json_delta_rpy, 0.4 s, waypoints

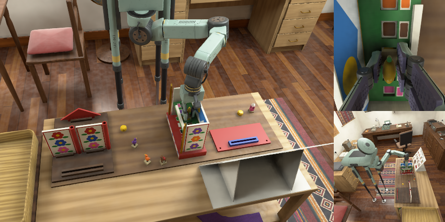R 664 153 897, 0 0 -100, 6 -100 0, 21. Base. Camera 1439 -100 1782, -66 14 -74, 15 99 5

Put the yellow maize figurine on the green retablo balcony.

{"arm": {"position": {"x": -0.3, "y": 0.2, "z": -10.0}, "rotation": {"roll": 0.0, "pitch": -0.1, "yaw": 0.0}, "grip": 0.00}, "base": {"forward": 0.0, "left": 0.1, "turn_left": 0.0}}
